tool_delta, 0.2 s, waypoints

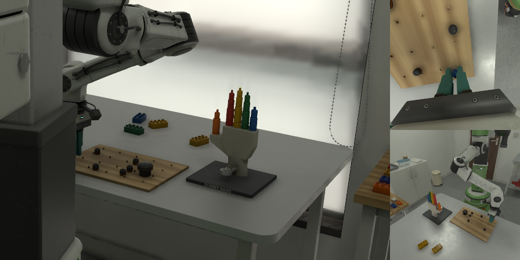R -309 611 1702, 0 100 0, -48 0 -88, 14. Base. Camera 651, 2 29 96, 100 -6 0

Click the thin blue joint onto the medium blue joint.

R524489471500500500486 B500500500
